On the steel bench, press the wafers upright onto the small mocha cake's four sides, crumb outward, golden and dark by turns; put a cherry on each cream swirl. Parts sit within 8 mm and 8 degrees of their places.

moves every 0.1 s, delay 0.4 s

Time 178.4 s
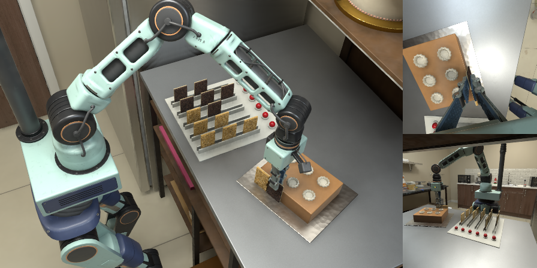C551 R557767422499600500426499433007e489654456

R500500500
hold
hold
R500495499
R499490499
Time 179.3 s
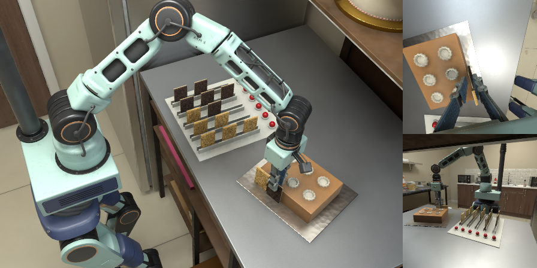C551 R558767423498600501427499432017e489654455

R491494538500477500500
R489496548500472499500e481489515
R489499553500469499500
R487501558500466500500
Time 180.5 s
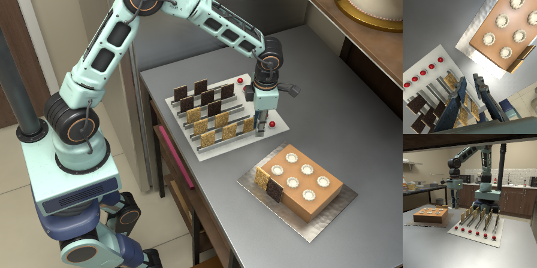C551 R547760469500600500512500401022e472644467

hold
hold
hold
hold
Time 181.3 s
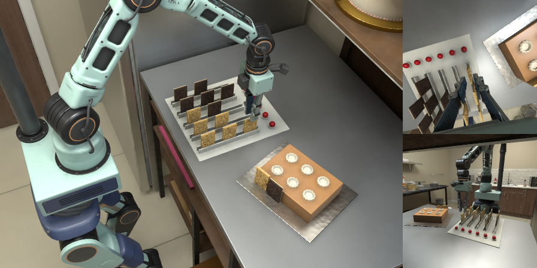C551 R544761483500600500540500408022e471644470

hold
hold
hold
R500512501499500501500
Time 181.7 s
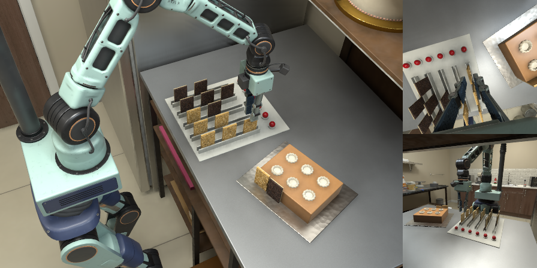C551 R544761483500600500540500408022e471644470

R501522501499500502500
R501520501
R501510500
R500503500
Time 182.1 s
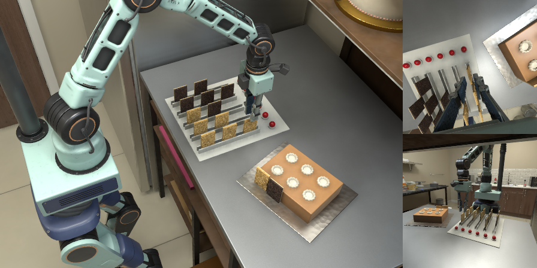C551 R544761483500600500540500408022e471644470

hold
hold
R499500499500500500486
hold
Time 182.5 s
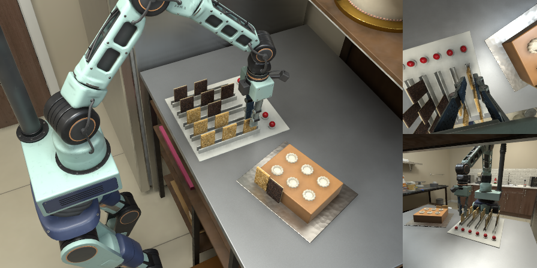C551 R544768483498600499540500408022e474648472

R500500500
hold
hold
hold
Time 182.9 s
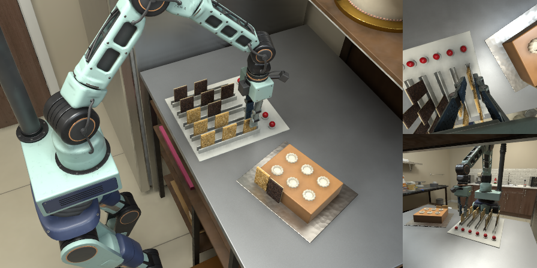C551 R544769483498600499540500408021e474648472

R500494500
R500488500e494496501
R500483500
R500482498500501500500
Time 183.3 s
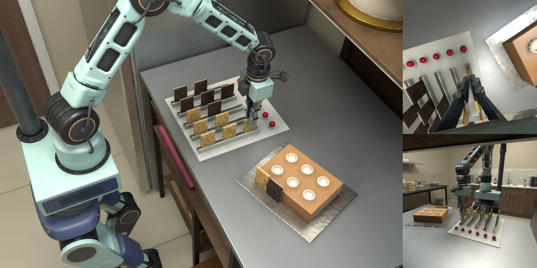C551 R544769483498600499540500408007e474648472

R500479486499506500500
R500476472499512500500
R499474459498519501500
R500475450498523501500
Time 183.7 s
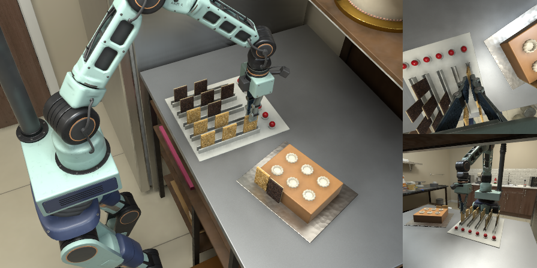C551 R544764483499600500540500408007e472646471

R502476445497526500500
R502479441497528500500
R504484439497530500500
R507489437497531499500
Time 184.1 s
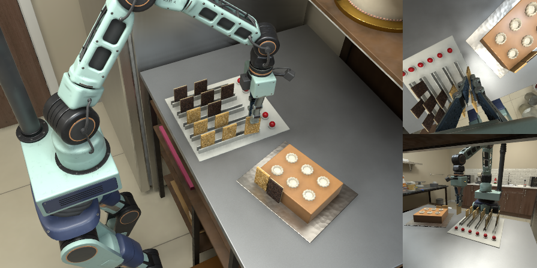C551 R544753470498600498519498402007e469641467

R510497441498529499500e515507493
R513505443499527499500e522512493
R517515448500523499500e529517491
R520523455500520498500
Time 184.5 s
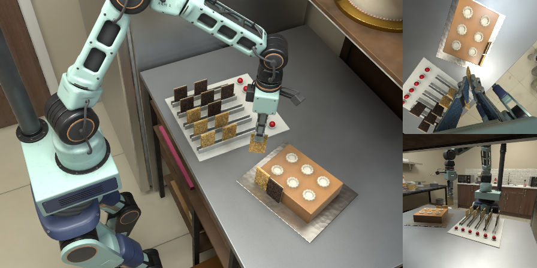C551 R545745444497600495477495403007e468638460

R523531465501517497500
R524536475502513497500
R522535485502509497500
R520532493502507498500
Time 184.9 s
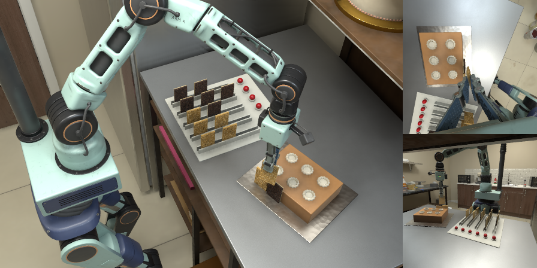C551 R552748421496600496442495419007e477643456

R512520499
hold
R500500501500500498500
hold
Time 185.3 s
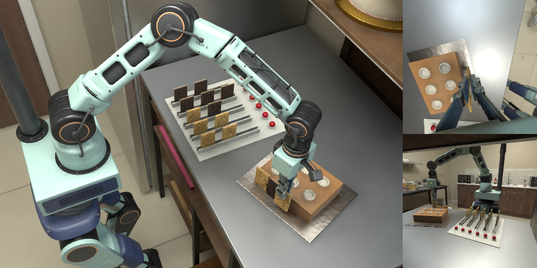C551 R561763411499600499427499431007e491654451

hold
R503502504501500501500
R506503508
R508503508501500501500
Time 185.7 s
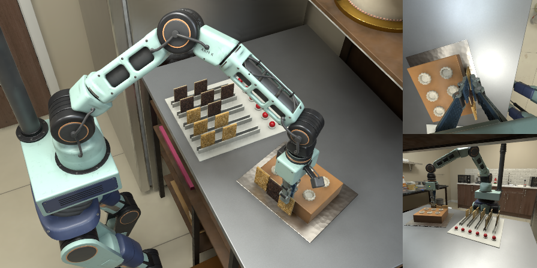C551 R563766411500600500426500433007e494658449

R507501506
R503501503
hold
hold
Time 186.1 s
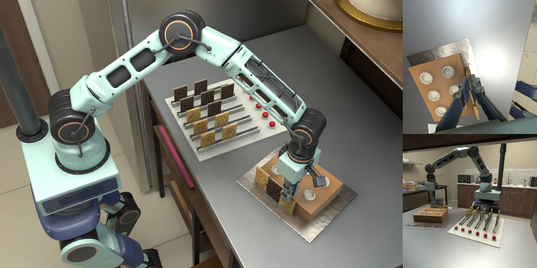C551 R565767412499600501426500433007e495659449

R501501501
R501501501500499499510
hold
hold
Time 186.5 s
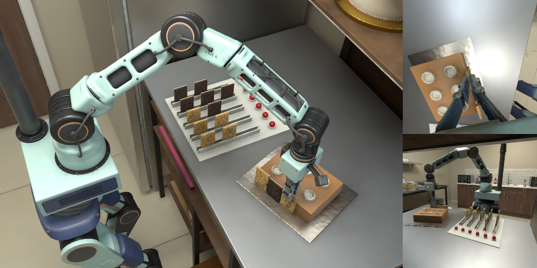C551 R566767413499600501426500433007e496660449

R499500499
R499499499
R499495499
R500490500
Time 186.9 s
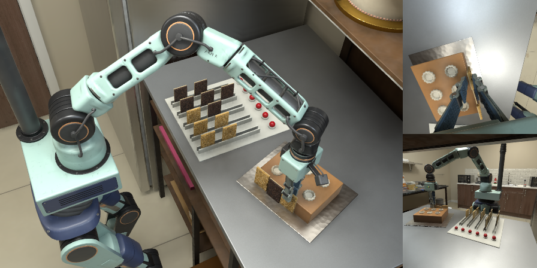C551 R566767414499600501427500432017e496660450

R500486500
R499484501500500500505
R491488508
R484494516
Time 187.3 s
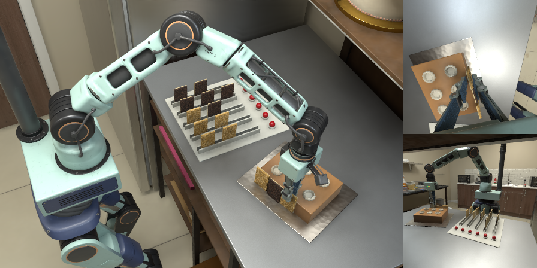C551 R566766413499600501426500432017e495659449

R481498520499500500500
R482500519
R488501512499500500500
hold
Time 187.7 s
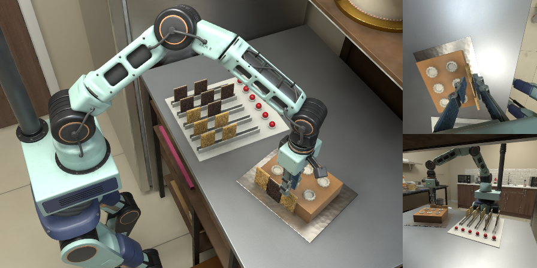C551 R563761416499600501427500432022e492656450

hold
hold
R500511500e505507503
R500521500
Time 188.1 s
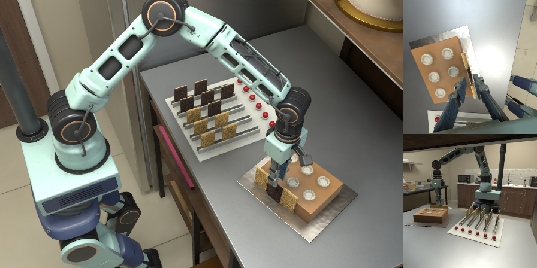C551 R557760422500600500427500432022e486650455

R500520500
R501510500
R500504500
hold
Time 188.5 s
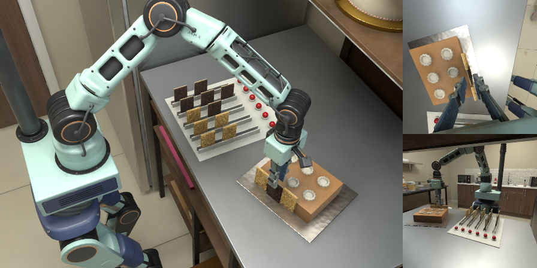C551 R557763422500600500426500432022e487651456

hold
R500499500500500500486
hold
R500500500
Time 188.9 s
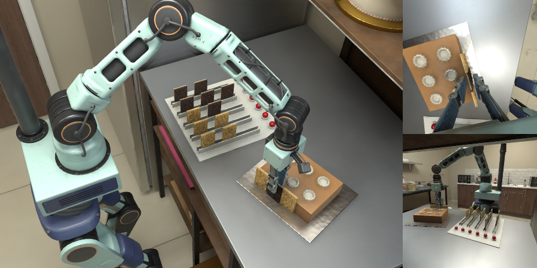C551 R557768422500600500426500432022e489654456

hold
hold
hold
R499499499
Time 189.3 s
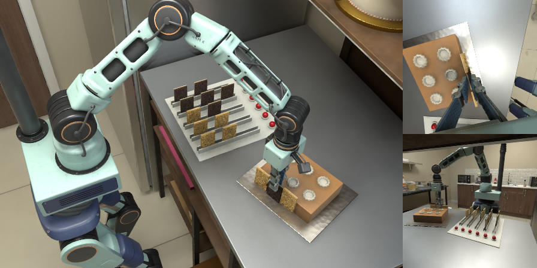C551 R557767422500600500426500432007e489654456

R498498498
R496497497499500501500
R495495495498500503500
R492493492497500504500
R489491489495500505500
R489492491496500504500
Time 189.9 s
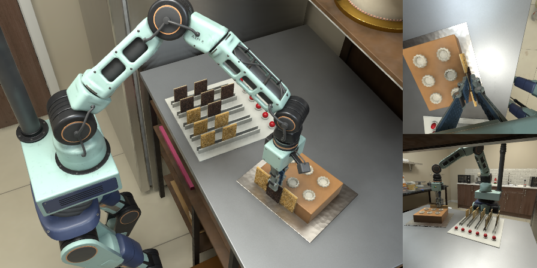C551 R557767421500600500426499432007e489653456

R494494495498500503500
R499499499501500500500
R505503503503500496500
R508506507504500494500
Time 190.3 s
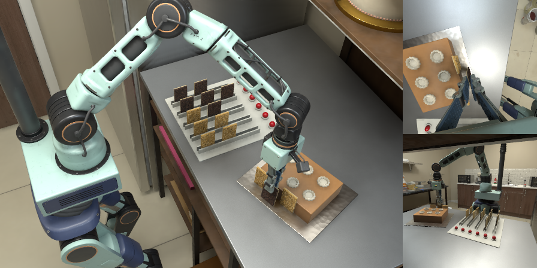C551 R553764418494600494427491432007e488653457

R508506508505500495500
R505504505503500497500
R502501501
hold
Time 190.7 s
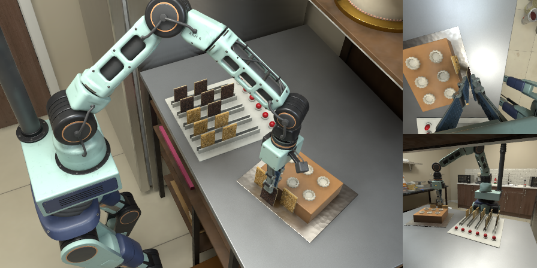C551 R553764418496600496427495432007e487652456

hold
R500501501
R503503503501500500500
R507504506501500499500
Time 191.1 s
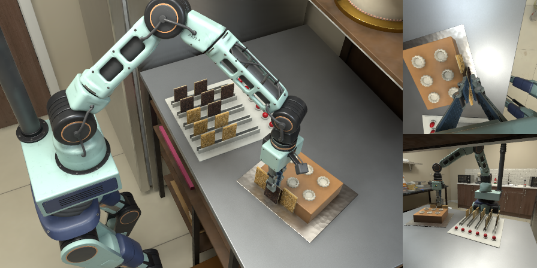C551 R555765420500600500426500432007e487652455

R508504507
R507502507
hold
R503500502501500500500
hold
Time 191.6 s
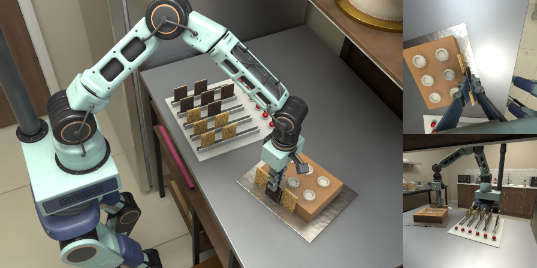C551 R556766421500600501426501432007e488652455

hold
R502500501
R501500501500500499510
R501500500
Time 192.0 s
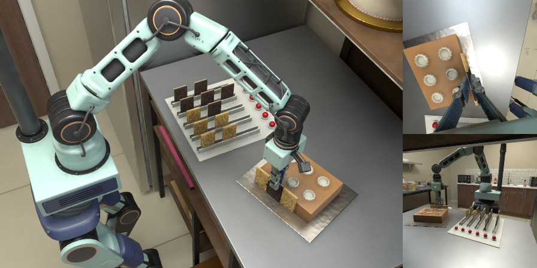C551 R557767422500600501426500432007e489654455

hold
hold
R499499500
R499495500
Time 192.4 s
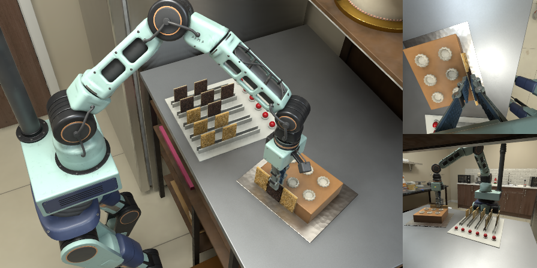C551 R558767423500600501426501432012e489653455

R499491499
R499486499
R499483502500499500504
R497485513500496500500
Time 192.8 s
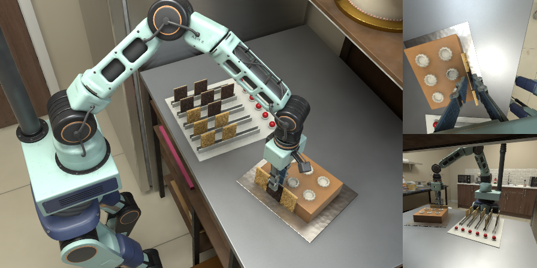C551 R558766423500600501426501432017e488653455

R493489525500492500500
R489492537500488500500
R486494547500484500500e479489518
R484497553500482500500
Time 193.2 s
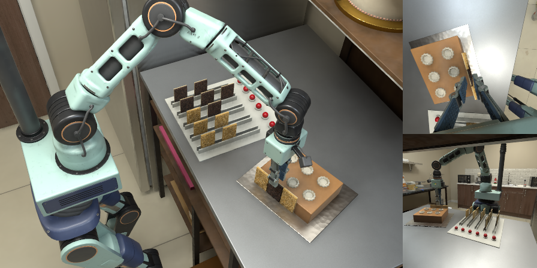C551 R557760423501600501427501432021e486651455

R483498557500480500500
R482499560500478501500
R482501562499477500500
R482503562500476500500
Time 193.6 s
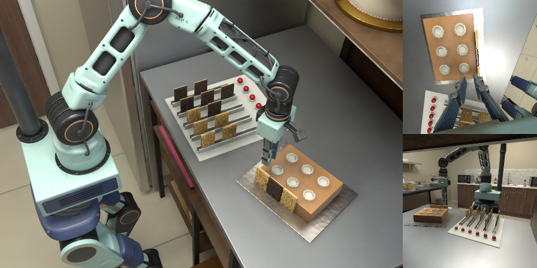C551 R552757440501600501442501418021e478646460

R481503562500476501500
R482503560500477500500
R482504561500477500500
R482504561500478500500e491505519
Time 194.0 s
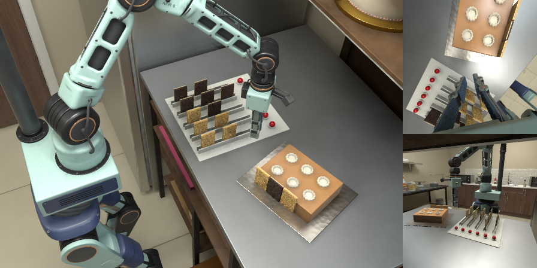C551 R544757466501600500472500404021e469642467

R483504559501479500500e492507520
R484504555501481500500
R485504549500483500500
R487504541500486500500
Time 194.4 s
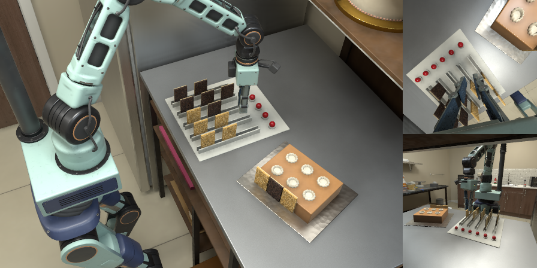C551 R537758489501600500503500400021e464642473

R490503532501489501500
R495502517
hold
R500500501500500500500
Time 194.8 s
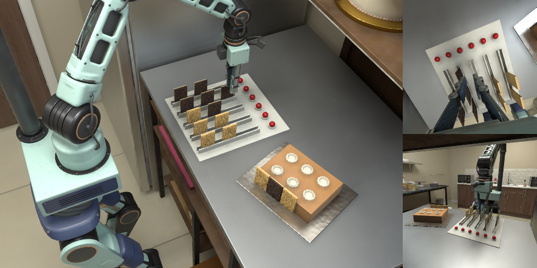C551 R530760512500600500531500405021e461645482

hold
hold
R500511498
R500521498500500501500
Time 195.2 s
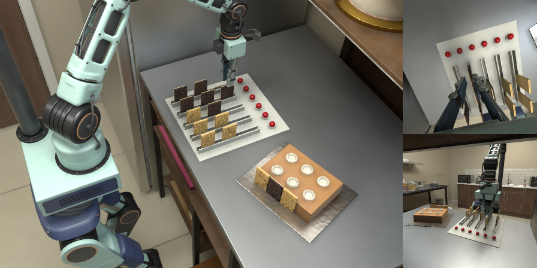C551 R527761521500600500540500408021e461647485

R501520499
R501511500
hold
hold
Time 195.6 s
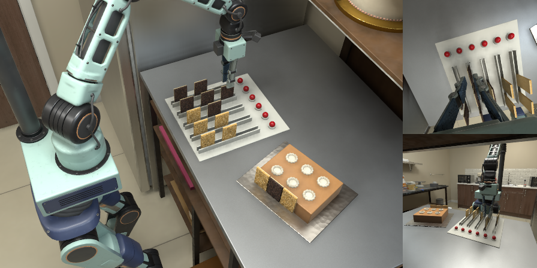C551 R527764521499600500540500408021e461648485

hold
R500500500500500500487
hold
hold
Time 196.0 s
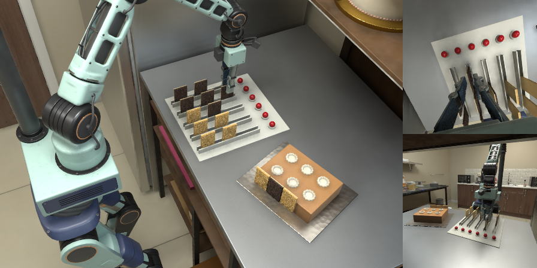C551 R528768521499600500540500408021e463650486

hold
hold
hold
hold
hold
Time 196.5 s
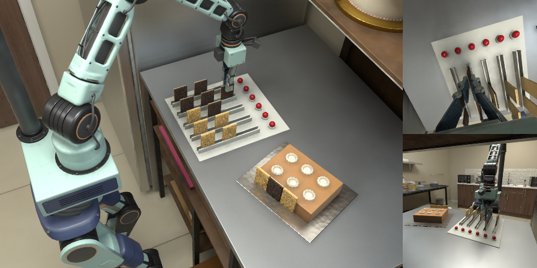C551 R528768521499600500540500408007e463650486

R500495499
R500488499
R500483500
R501482499500501500500
R504481488499504500500
R509480474499508500500
R513479461499513500500
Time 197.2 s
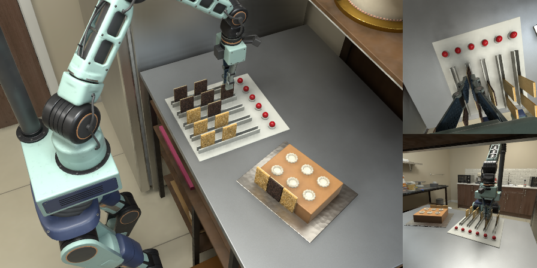C551 R528765520499600500540500408007e463649486

R515480453499516499500
R515482447498518500500
R516482442498521500500e500491485
R515484441498522500500
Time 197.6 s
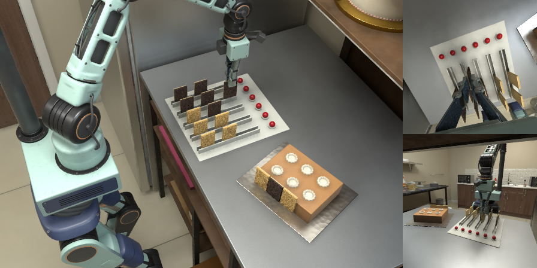C551 R530757513499600499532499405007e461645482

R514487441497522500500
R513489439497523500500
R513491438497524499500
R513492437497524499500
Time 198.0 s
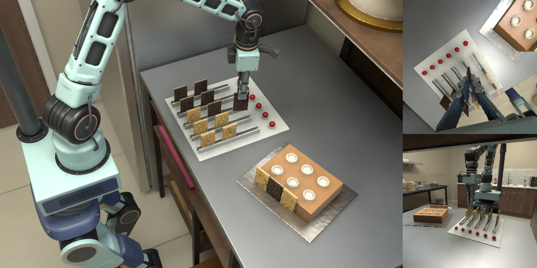C551 R537749490499600497504497400007e461640474

R513495438498523499500
R515498437498522500500
R515500437498520500500e522510491
R517503439499518499500e525512490
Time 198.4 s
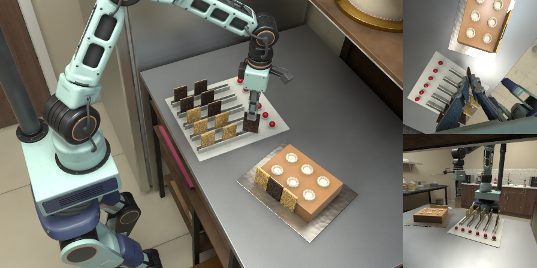C551 R543744464498600494469494405007e463638467

R519507440499516498500
R522513444500513499500
R525517448501510499500
R527522453502507498500
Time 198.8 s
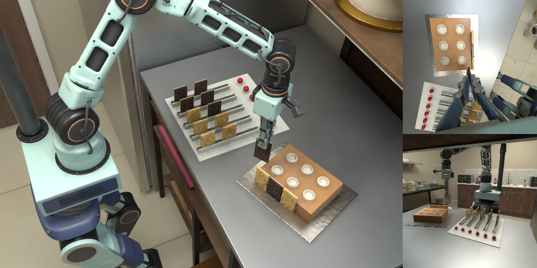C551 R549743437496600493441492420007e470641462

R526525461502504498500
R525527471502502498500
R524528479502500497500
R519527490502498497500
